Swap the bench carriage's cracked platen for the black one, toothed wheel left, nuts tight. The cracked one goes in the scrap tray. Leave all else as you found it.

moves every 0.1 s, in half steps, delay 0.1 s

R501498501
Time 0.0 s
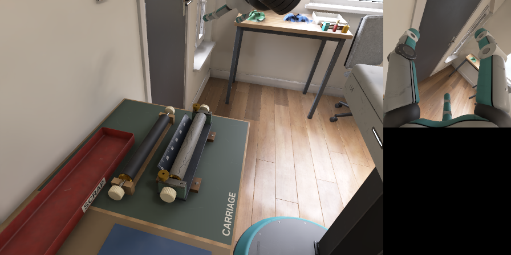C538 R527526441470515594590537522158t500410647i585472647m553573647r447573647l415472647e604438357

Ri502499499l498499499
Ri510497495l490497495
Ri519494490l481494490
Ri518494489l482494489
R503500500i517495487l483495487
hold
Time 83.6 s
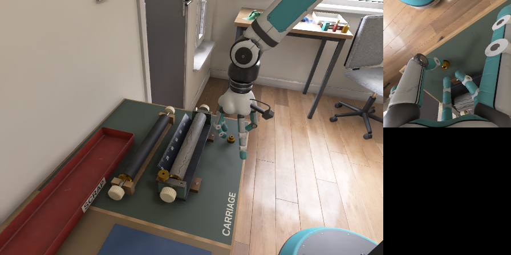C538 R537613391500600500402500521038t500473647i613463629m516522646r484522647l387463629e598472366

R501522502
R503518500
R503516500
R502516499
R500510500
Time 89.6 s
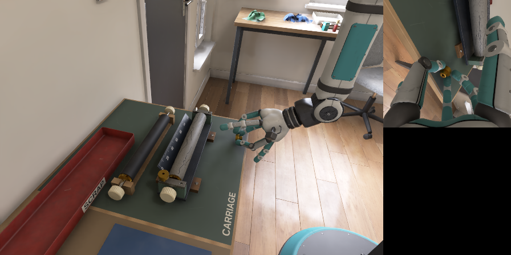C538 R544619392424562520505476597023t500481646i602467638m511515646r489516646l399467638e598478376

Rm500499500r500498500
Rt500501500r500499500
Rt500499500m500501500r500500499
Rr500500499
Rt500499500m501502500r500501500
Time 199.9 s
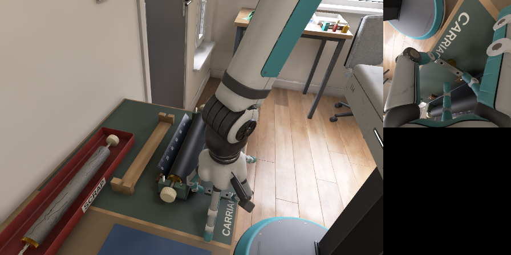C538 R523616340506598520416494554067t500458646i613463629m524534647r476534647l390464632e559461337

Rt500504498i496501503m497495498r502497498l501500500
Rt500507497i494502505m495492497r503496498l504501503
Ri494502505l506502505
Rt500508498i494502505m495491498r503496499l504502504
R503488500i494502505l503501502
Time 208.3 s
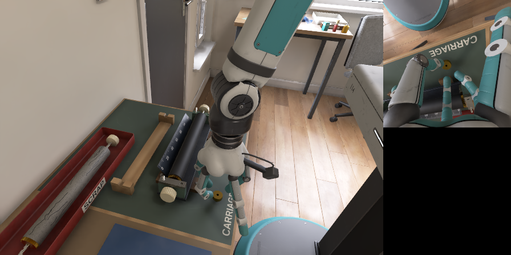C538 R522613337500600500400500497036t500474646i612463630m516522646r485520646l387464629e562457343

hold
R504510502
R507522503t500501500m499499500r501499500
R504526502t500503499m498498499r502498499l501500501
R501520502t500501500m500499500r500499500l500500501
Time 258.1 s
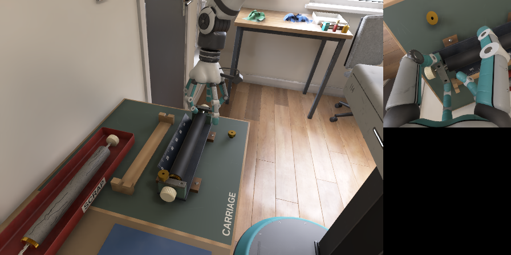C538 R514604408494598481400494497055t500463646i589471645m517524644r477533647l411471646e568460385

R502506499
R503506500
R503506500
R503506500
R503506500
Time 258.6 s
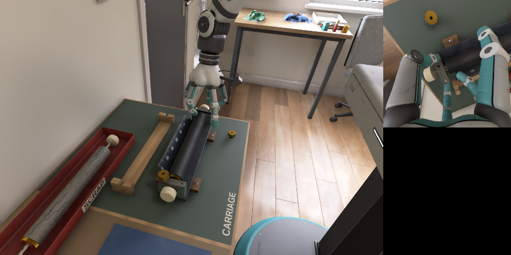C538 R514606407494598481400494498055t500463646i589471645m517524644r477533647l411471646e567461385

R503504500
R502504499
hold
hold
hold
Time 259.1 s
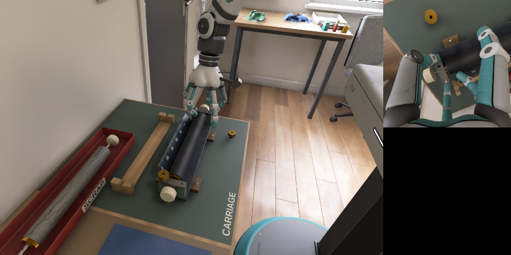C538 R514606407494598481400493498055t500463646i589471645m517524643r477532647l411471646e567462386

Rt500507498m500502502r504490497
R503504500t500505499m500502501r503493498
Rt500502499m500501500r501497499
R504506499t500500499m500499500r499500500
Rm501499500
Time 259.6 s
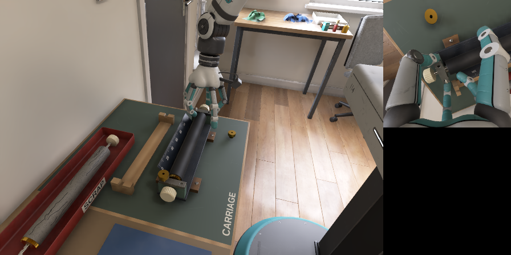C538 R514607408494598481400493498057t500462647i589471645m517525644r477533647l411471646e567462386

Rt500499500m501499500r500501500
R503500498m501500500r500501500
Rt500497500m503501500r498502500
Rt500496500m504503500r497503500
Rt500497500m505503501r498502500
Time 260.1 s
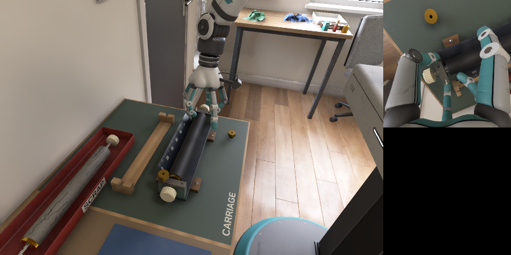C538 R514607407494598481400494498063t500459646i589471645m519527643r475536647l411471646e566462386

Rt500499500r500500499
R503496500t500501500i524492484m504505503r502497499l476492484
R503484500t500502500i523492485m502503502
R503470500t500505499i514495490m499499501r503495499l486496490
R504462499t500508498i498500501m495495499r505493498l502501502
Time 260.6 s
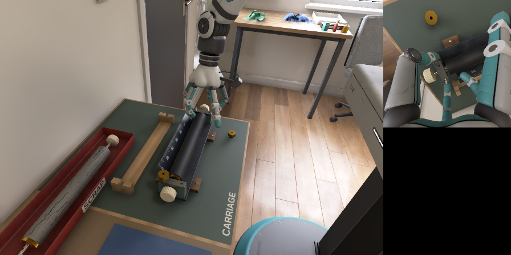C538 R514604407494598481400494498064t500460646i610464632m523531646r476534646l391464632e568460385

R512464496503500500500i494502505m496496499r503495499l506502505
R527476490509500499500t500507499i494502505m496495499r504494499l506502505
R543490484513502498500t500498502i507498494m501501502r499501502l493498494
R550496481513502498500t500500502m500500502r501499502
R554498479513500498500t500501501m499499501r501498501
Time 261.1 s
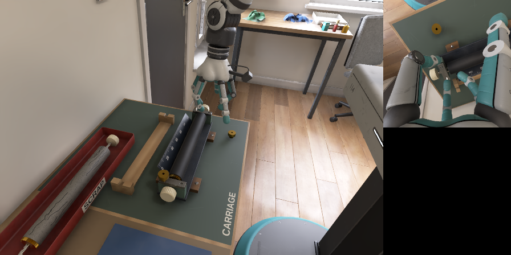C538 R521599405495599489400495498053t500466646i608465634m520527646r479529646l392465634e573455381

R557500476514498499500t500504500m498497500r503496500
R556502475514498502500t500501500i501500499r501498500
R551510475511500502500t500504499i498501502m497496499r503496499l501500501
R545524477509500499500t500502500i500500499m499498500r502498500l500500499
R532542482504498495500t500504500i501500499m498497500r503497500
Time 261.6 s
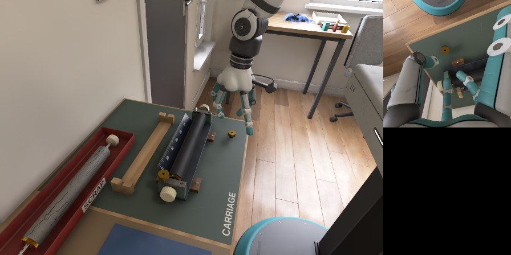C538 R536602398495600501400495497043t500470646i611464630m517523646r483524646l388464630e579449374

R516550491500498493500t500499500i501499499m500499500r500499500
R506542498497500492500t500503499i498500502m497496499r502496499l499500499
R503530500t500502501i500500501m499500500r501499500l496499497
R504516499499500498500t500502500m499499500r501498500
R504508499t500499501i501500499m501501501r500501501
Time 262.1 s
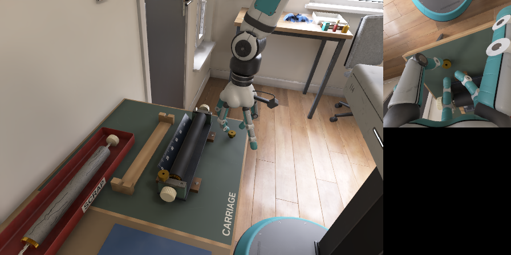C538 R538612397500600500400500496037t500473646i613463629m515521646r484521646l390464632e572454378

Rt500500501
hold
Ri503499497
hold
hold
R501510502i502499498
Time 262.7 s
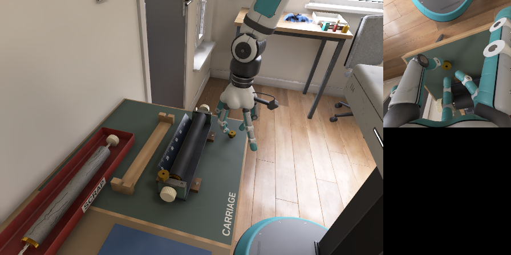C538 R539613397500600500400500496038t500473647i612464630m516522647r484522647l387464629e571455378

R501522502t500501500m499499500r501499500
R503526500
R503522500500500500500
R503514500
R503508500t500503500m499498500r501498500
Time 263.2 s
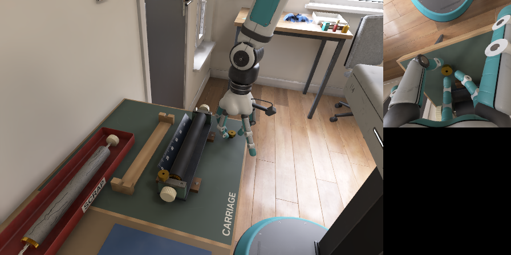C538 R539618397500600500400500496036t500474647i613463629m515521647r485521647l387464629e567459381

Rt500506500m497496500r503495500
Rt500506500m497496500
Rt500506500m497495500r503495500
Rt500502499m499499499r501498499
Rt500506497i499501501m497496498r503496498l502500502
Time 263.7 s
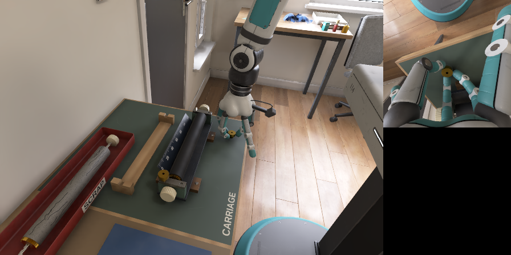C538 R539619397500600500400500496024t500481647i613463629m512516647r488516647l387464629e567460381

Rt500508495i495502504m496494496r505494496l506502505
Rt500507497i492503507m496495498r504495497
R502496499t500507497i493502506m496495497r504494497l506502505
R503478500i496501503l506502505
R501454502i497501502l506502505
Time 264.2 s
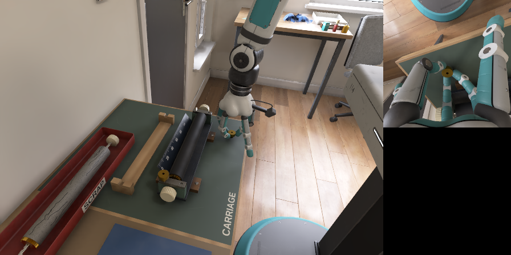C538 R539618397500600500400500496021t500483646i603467638m511515646r489515646l394466635e567459381

R501432502500498500500l506502504
R498420501500492500500i497501502l506502504
R487426507500470500500i496501502m496495497r505494496l505501503
R477444512500446500500t500508496i496501502m496494497l506502503
R470466517499430498500t500509495i496501502m495493496r506493496
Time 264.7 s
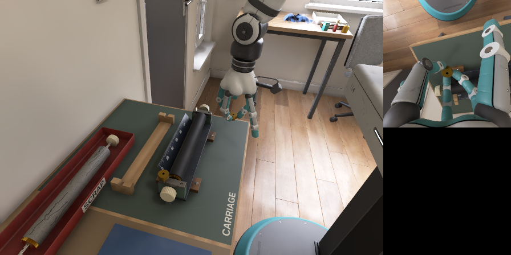C538 R537600398500600500402500480021t500483646i598468641m511515646r489515646l403468641e579449374

R467482519500424500500t500510495i495502502r506493496l504501502
R467492519500424500500i495502502l505501502
R470496517500424500500i495502502
R470498517500424500500i497501502
R469498515500424500500
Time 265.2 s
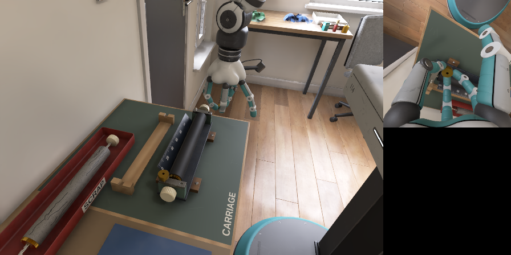C538 R528597403500600500438500421020t500483646i591471644m511515646r489515646l410470645e578450374

R469498515501424502500
R470498517500424503500
R470498517500424500500
R470500517500424500500
R471500514500424500500
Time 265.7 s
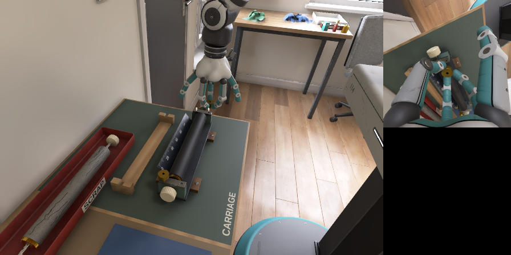C538 R518597408500600500512500401020t500483646i589471645m511515646r489515646l411471645e572454377

R472498515501426502500
R471498514500426503500
R475502513498430501500
R483506510500448500500
R487510507501468502500
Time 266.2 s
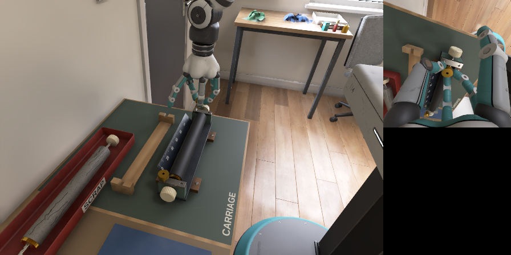C538 R511598411500600500566500425020t500483646i589471645m511515646r489515646l411471645e569457379

R495510504501484502500
R500506500500494500500t500506497m496495497r504495497
R503502500
R503500500
hold
hold
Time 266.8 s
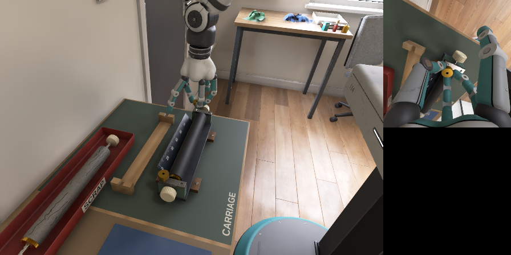C538 R510600412500600500574500433021t500483646i589471645m511515646r489515646l411471645e567459380

hold
R502500499500498500500
R500502500
R500502500500498500500
R503502500
R503504500
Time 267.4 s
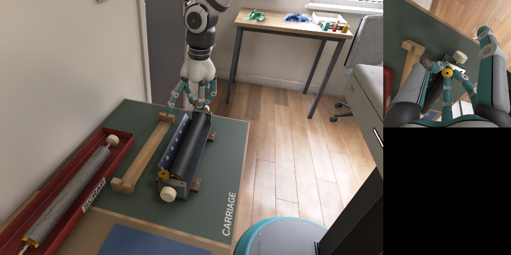C538 R509601411500600500575500434021t500483646i589471645m511515646r489515646l411471645e566459380

R503504500
R502504499
R502506499
R503506500
R503504500
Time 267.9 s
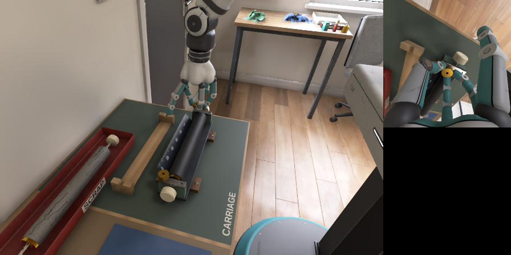C538 R509603411500600500575500434021t500483646i589471645m511515646r489515646l411471645e565460380

hold
hold
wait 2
R502500499500502500500
R502500499500506500500
R503500500500516500500
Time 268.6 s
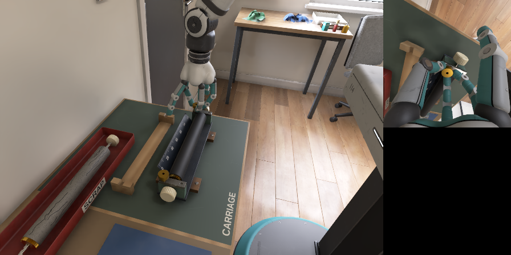C538 R509603411500600500574500433021t500482646i589471645m511515646r489515646l411471645e565461381

R503500500500550500500t500508496m494494496r504494497
R503500500500586500500t500510495m493493495r505492496
R503500500500602500500
R502500499500604500500
R502498499500606500500
